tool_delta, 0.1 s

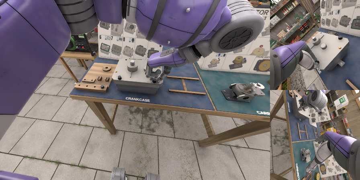R 413 112 110, 35 91 23, -54 0 84, 96, tips 15 -12 123, 21 106 124, 4 106 125, -13 107 122. L 79 248 261, -5 100 1, 91 5 -41, 2, tips 15 -34 125, 16 -60 126, 7 -43 74, -10 -40 66. Base. Camera 354, 0 77 63, 100 0 0

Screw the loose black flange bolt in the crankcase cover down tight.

R500500500t500500500 L500500501500500502498t502485494i503515493m500500497r500500497 B500500500
